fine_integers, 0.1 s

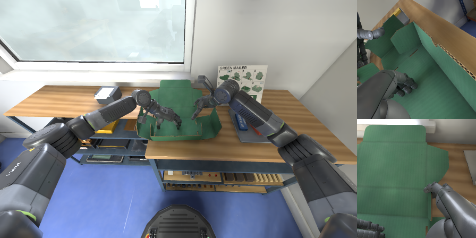R 574 -76 83, -14 57 -81, 93 -20 -30, 96, tips 15 -37 107, 23 130 106, 1 132 108, -12 131 104, -31 125 83. L 529 54 15, 6 -1 -100, 0 100 -1, 90, tips 17 8 124, 21 -98 125, 4 -97 124, -12 -99 122, -28 -99 105. Base. Head 0 42. Camera 123 -1 520, 68 0 -73, 0 -100 0
57370,-7556,8251,-20435,-15078,-3176,9600,1512,-3654,10654,2293,13041,10614,146,13198,10762,-1232,13059,10442,-3098,12508,8333,52893,5361,1549,-48,30824,-216,9029,1695,763,12379,2116,-9817,12521,434,-9715,12442,-1240,-9893,12172,-2829,-9876,10534,0,0,0,23,7275

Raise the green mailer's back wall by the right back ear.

55309,-7532,8428,-20576,-15651,-3770,9600,1502,-3675,10634,1892,12541,10914,444,12794,10911,-1206,13097,10421,-3110,12526,8324,52703,5612,30,-36,30866,-228,8725,1457,296,12403,2089,-9825,12521,397,-9878,12498,-1243,-9877,12174,-2825,-9880,10558,-10,0,1,26,7268
